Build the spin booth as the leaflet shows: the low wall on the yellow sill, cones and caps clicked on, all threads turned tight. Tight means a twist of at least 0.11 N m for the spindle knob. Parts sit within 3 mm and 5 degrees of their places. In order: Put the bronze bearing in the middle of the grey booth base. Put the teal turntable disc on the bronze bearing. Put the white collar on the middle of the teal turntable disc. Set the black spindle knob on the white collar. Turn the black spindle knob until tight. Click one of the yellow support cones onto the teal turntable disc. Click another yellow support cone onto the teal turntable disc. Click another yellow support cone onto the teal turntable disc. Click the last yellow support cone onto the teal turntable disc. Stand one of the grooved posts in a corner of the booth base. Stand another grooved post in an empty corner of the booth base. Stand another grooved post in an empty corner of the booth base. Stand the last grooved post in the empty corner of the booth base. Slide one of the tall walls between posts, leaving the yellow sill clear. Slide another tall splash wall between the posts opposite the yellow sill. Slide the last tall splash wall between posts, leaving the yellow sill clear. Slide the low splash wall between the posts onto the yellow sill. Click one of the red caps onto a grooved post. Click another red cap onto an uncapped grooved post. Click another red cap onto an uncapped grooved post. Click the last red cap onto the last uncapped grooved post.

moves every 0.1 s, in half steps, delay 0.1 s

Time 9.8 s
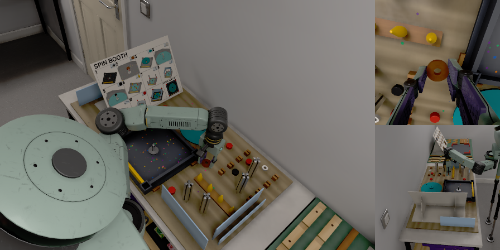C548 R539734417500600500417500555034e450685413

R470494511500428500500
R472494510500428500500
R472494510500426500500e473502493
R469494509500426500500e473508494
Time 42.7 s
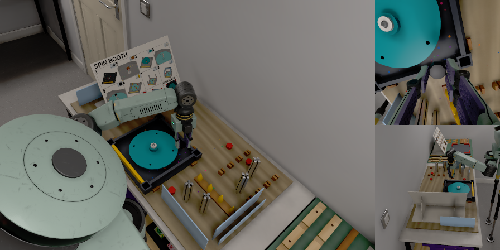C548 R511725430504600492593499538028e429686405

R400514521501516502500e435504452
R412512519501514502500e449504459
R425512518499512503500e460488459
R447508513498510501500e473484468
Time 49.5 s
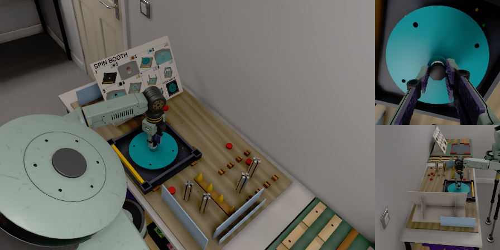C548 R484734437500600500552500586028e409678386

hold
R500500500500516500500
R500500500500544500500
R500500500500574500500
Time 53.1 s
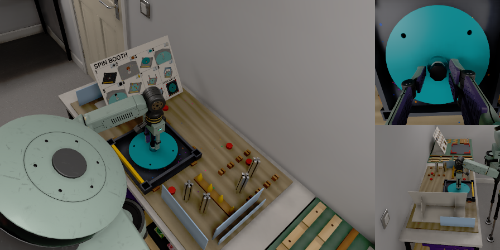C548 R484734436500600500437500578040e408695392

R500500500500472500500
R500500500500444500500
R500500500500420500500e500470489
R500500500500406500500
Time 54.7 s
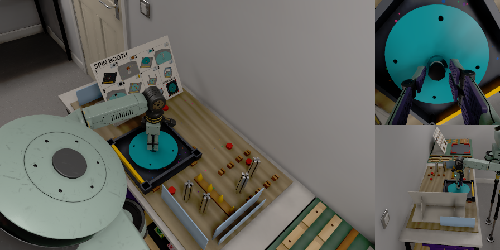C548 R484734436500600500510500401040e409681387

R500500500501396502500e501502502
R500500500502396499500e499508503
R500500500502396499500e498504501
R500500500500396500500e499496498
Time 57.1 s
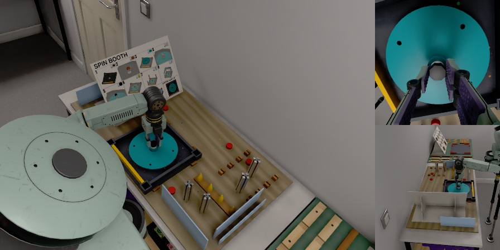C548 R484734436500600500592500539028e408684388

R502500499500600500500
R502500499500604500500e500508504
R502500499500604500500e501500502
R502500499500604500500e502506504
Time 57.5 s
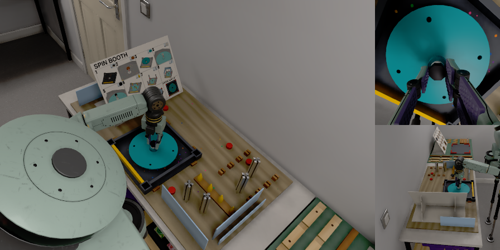C548 R484734437500600500594500467028e408690390

R502500499498606501500e502496499
R502500499498606501500
R502500499500604500500e500498500
R502500499500604500500e499494498
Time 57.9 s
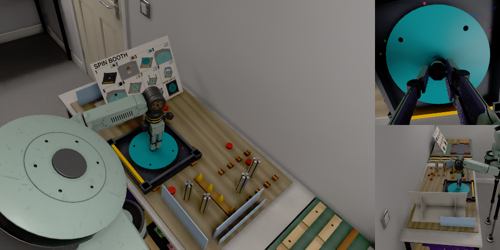C548 R484734437500600500544500410028e408690390

R502500499500604500500
R502500499500602500500e502496499
R502500499500606500500
R501500497500606500500e501504502
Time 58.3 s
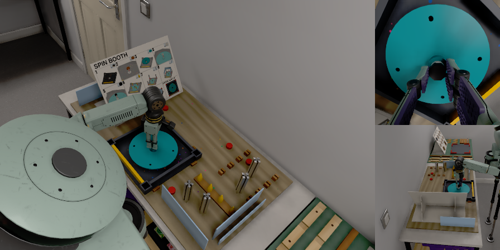C548 R484735437500600500469500405028e408690390

R501500497498602501500e501490497
R501500497500604500500
R501500497500602500500e500500500
R501500497498604501500e502494499
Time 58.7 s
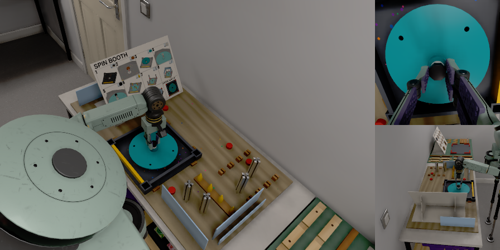C548 R484735437500600500412500453028e408690390

R501500497500604500500
R501500497500604500500e502494499
R501500497498604501500
R499502498500602500500e502510505
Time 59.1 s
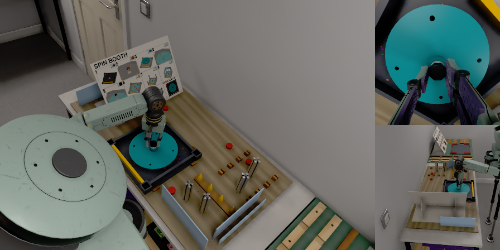C548 R484735437500600500404500526028e408690390

R499500498500590500500
R499500498500570500500
R499500498500542500500
hold
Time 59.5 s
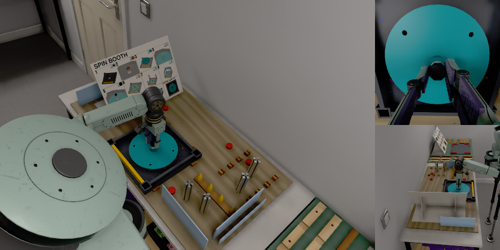C548 R484735437500600500435500576028e408693391

hold
hold
R500500500498498501512
hold
hold
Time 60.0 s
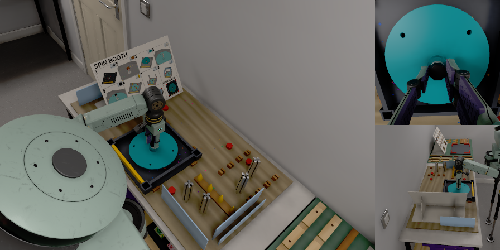C548 R484735437500600500437500578028e408694392

hold
hold
hold
R500500500500486500500
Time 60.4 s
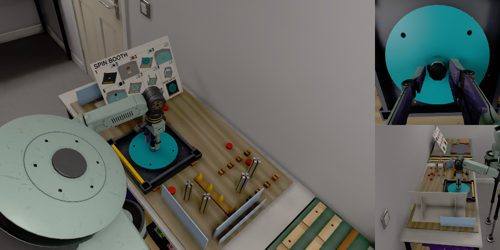C548 R484735437500600500437500578040e408694392

R500500500502460499500
R499500498502432499500
R499500498500410500500
R500500500500400500500
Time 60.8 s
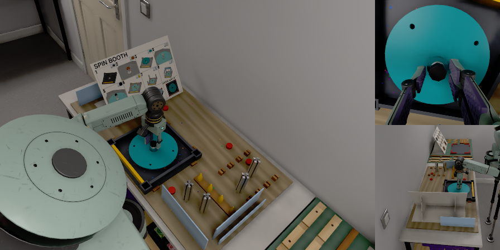C548 R484735436500600500414500551040e408692391

R501500502500396500500
R500500500500398500500e504458485
R500498500500396500500
R500500500500398500500
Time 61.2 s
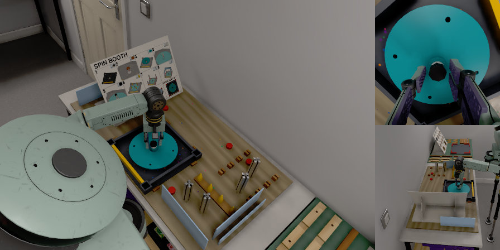C548 R484735436500600500403500477040e408684388

R500500500500396500500e501494497
R500500500502396499500
R500500500502396499500e498506501
R500500500500398500500e498502501
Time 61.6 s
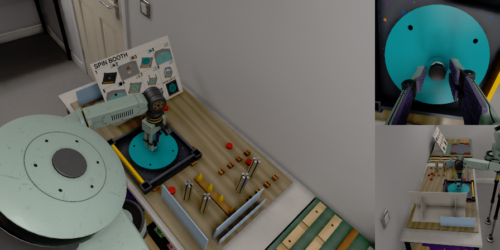C548 R484735436500600500447500415040e409680386

R501500502499398498500e497510503
R500500500500396500500e500500500
R500500500500396500500e500500500
R500500500500398500500e500502500
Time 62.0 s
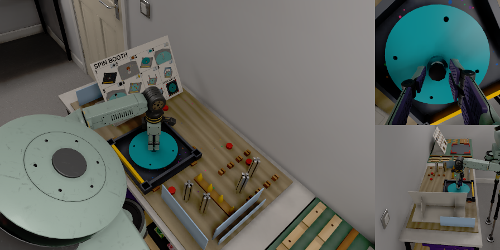C548 R484735436500600500520500402040e409681387

R500500500500398500500e501494497
R500500500500398500500e498504501
R500498500502396499500
R500500500500398500500e498504501
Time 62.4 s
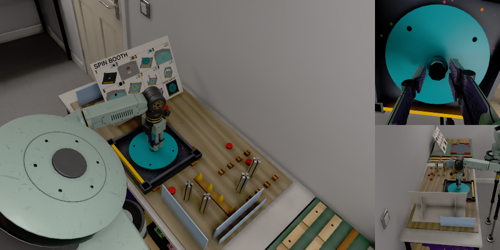C548 R484735436500600500582499443040e409681387

R500500500500396500500e501502502
R500500500500396500500e500500500
R499500498500398500500e500500500
R500500500500404500500e502496499
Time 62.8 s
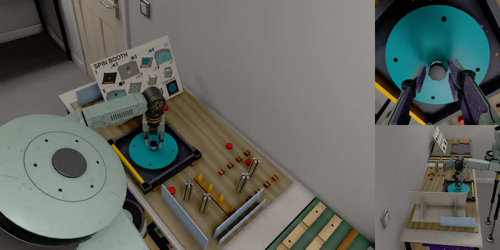C548 R484735436500600500599500516040e409681386

R500500500500418500500e500510504
R500500500500444500500
Re500508504
R500500500500494500500
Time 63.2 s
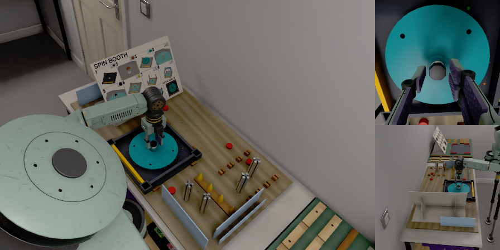C548 R484735436500600500578500563040e409682387

hold
R500500500500500500479
hold
hold
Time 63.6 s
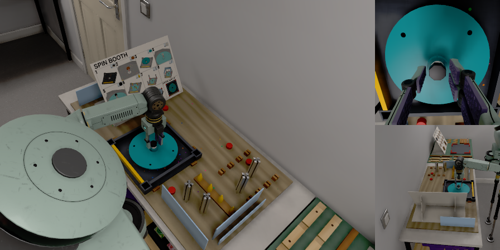C548 R484735436500600500577500563037e408682387

hold
hold
hold
hold
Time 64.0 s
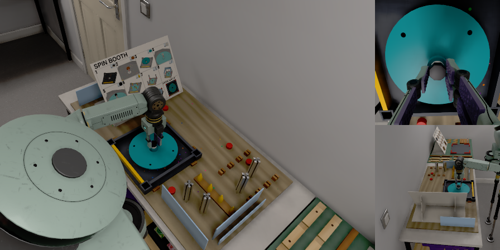C548 R484735436500600500578500563028e408682387

hold
R500500500500516500500
R500500500500542500500
R500500500500568500500
R500500500500588500500
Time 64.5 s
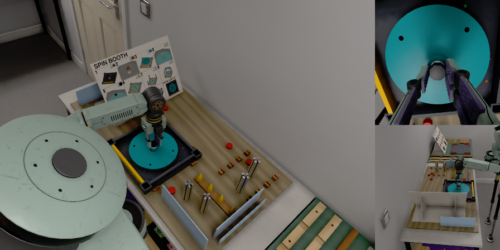C548 R484735436500600500586500551027e408684387

R500500500500600500500
R500500500500604500500
R500500500500602500500e501504502
R500500500500602500500
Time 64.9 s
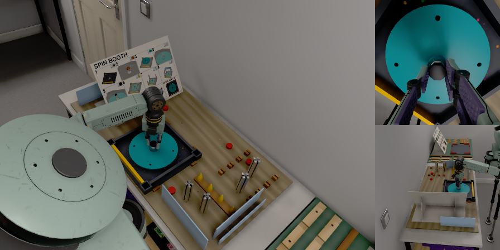C548 R484735436500600500599500484027e408690390

R502500499500602500500e501502502
R502500499500602500500e502494499
R502500499500602500500
R502500499500606500500e500500500
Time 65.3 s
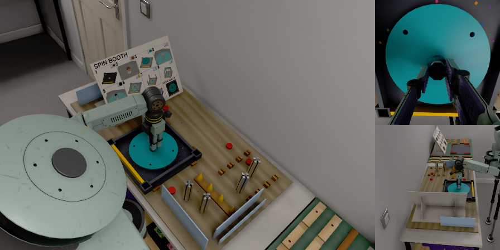C548 R484735436500600500561500421027e408690390

R502500499500602500500e502494499
R502500499500602500500
R502500499500602500500e502494499
R502500499500604500500
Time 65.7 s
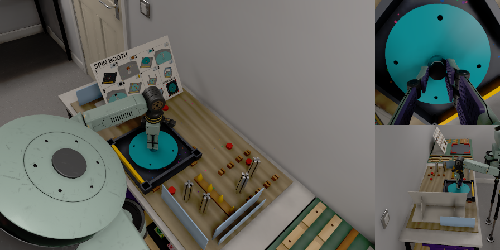C548 R484735437500600500488500401027e408691390

R502500499500604500500e501502502
R501500497500604500500e502494499
R501500497500602500500
R501500497500604500500e502496499
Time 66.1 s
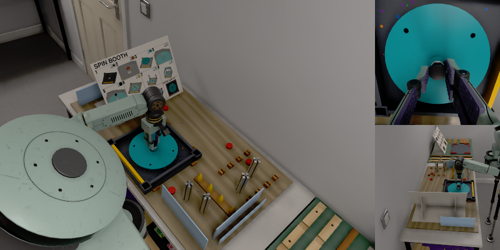C548 R484735437500600500423500436027e408690390

R501500497500604500500e501494497
R501500497500604500500
R501500497498604501500e500496500
R501500497498606501500
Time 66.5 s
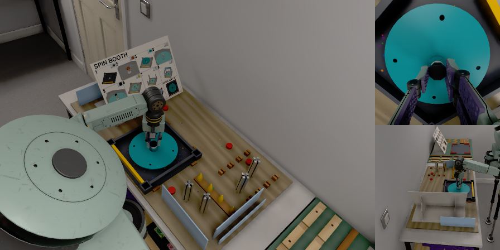C548 R484735437500600500400500507027e408691390

R501500497500594500500e500512504
R499500498500580500500
R499500498500556500500
R499500498498528501500
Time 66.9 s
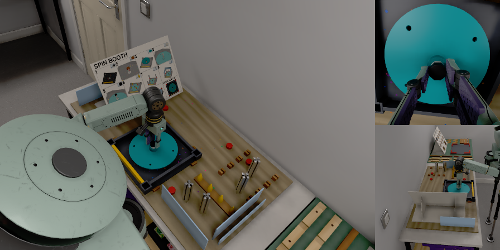C548 R484735437500600500428500569027e408693391

hold
hold
R499500498500498500512
hold
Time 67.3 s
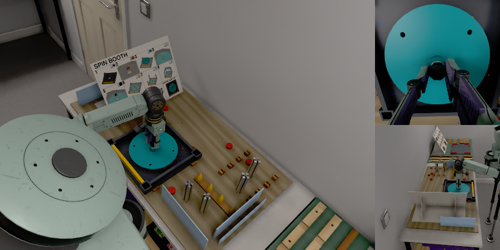C548 R484735437500600500437500578027e408694392

hold
hold
R500500500500496500500
R500500500500472500500
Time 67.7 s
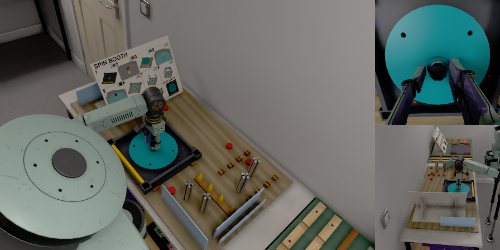C548 R484735436500600500436500577040e408694391

R500500500500444500500
R500500500500420500500
R500500500500406500500
R500500500500400500500e502462486
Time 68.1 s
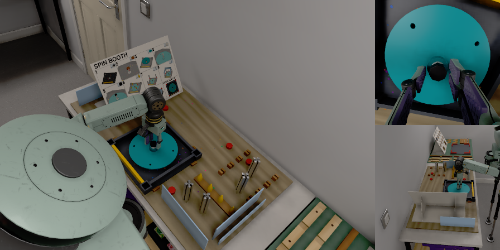C548 R484735436500600500413500549040e408691390

R500500500500398500500
R500498500500394500500
R500500500500398500500
R498500501502396499500e499488494
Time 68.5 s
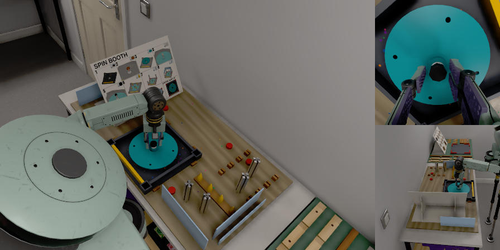C548 R484735436500600500403500476040e409683388

R500500500500396500500
R500500500500398500500e500500500
R500500500500396500500e498504501
R500500500502398499500e498498496
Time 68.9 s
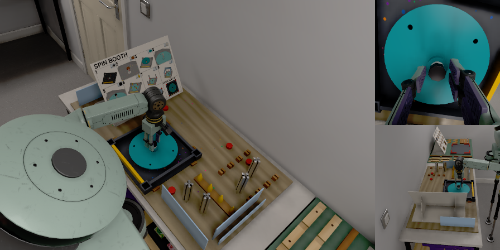C548 R484735436500600500447499415040e409680387

R500500500502396499500e500502500
R500500500500398500500e500502500
R500500500500398500500e500508504
R500500500500394500500
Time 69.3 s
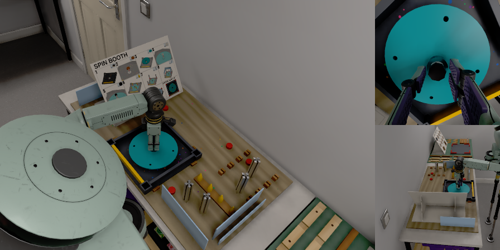C548 R484735436500600500519500402040e409681386

R502500499500398500500e498504501
R500498500500398500500e500500500
R500500500502396499500e498504501
R500500500500396500500e500500500
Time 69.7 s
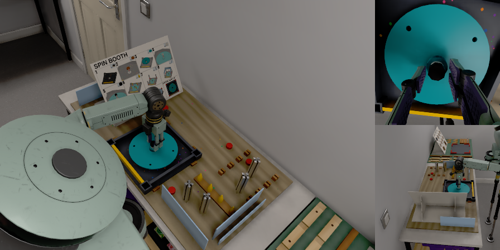C548 R484735436500600500583500444040e409681387

R500500500500396500500e502496499
R500500500500396500500e500502500
R500500500500400500500
R500500500500412500500e500500500
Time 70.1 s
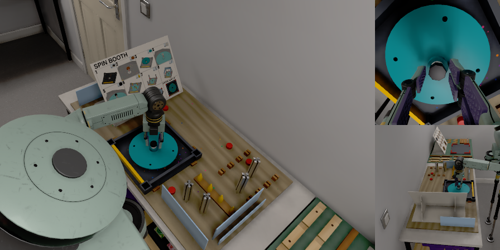C548 R484735436500600500599500517040e409681387

R500498500500430500500e498512505
R500500500500460500500
hold
hold
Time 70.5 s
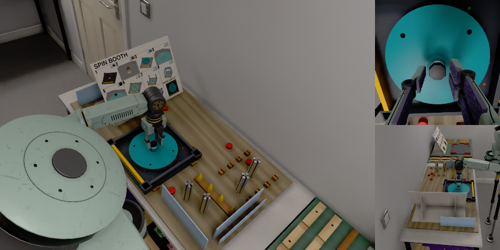C548 R484735436500600500578500563040e409681387

R500500500500502500479
hold
hold
hold
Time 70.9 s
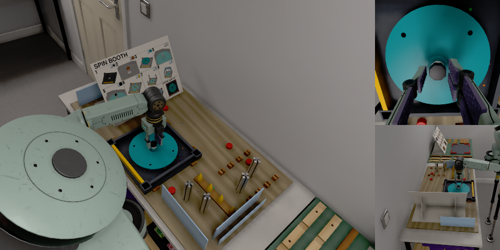C548 R484735436500600500577500563034e409681387

hold
hold
R500500500500504500500
R500500500500526500500
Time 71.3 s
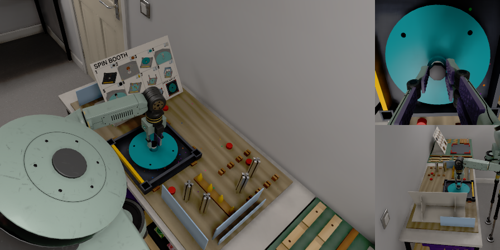C548 R484735436500600500578500563028e409681387

R500500500500554500500
R500500500500580500500
R500500500500596500500
R500500500500602500500
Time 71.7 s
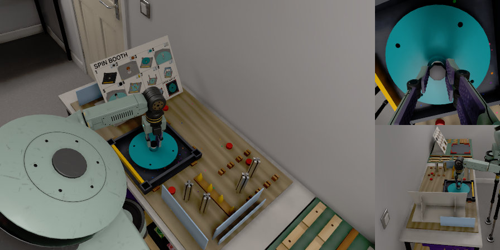C548 R484735436500600500595500532028e408685388

R500500500500602500500
R500500500500602500500e498506501
R502500499500604500500
R502500499500606500500e500498500
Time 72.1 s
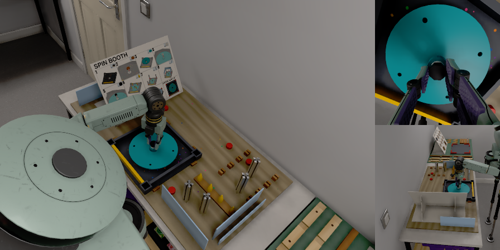C548 R484735436500600500591500458028e408690390

R502500499498604501500e500498500
R502500499500602500500
R502500499500604500500e502496499
R502500499498602501500e502492499
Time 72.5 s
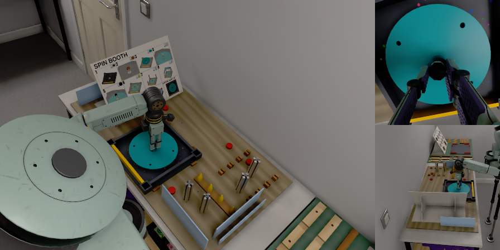C548 R484735437500600500535500406028e408691390

R502502499498604501500e501500502
R502502499500602500500e499496498
R502502499500606500500
R501502497498604501500e500500500
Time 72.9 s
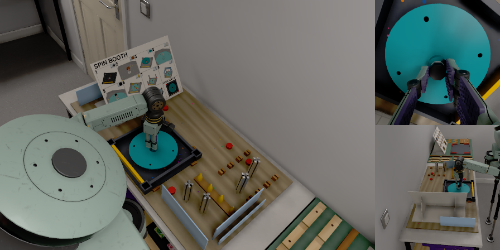C548 R484735437500600500462500408028e408690390

R501502497498604501500e501492497
R501502497498604501500
R501502497498604501500e500498500
R501502497498604501500e500498500
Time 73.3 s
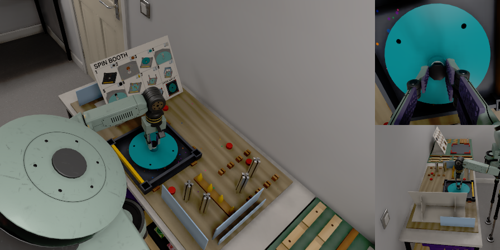C548 R484735437500600500408500461028e408691390

R501502497498604501500e501502502
R501502497498604501500e502496499
R501502497500604500500
R499502498500590500500
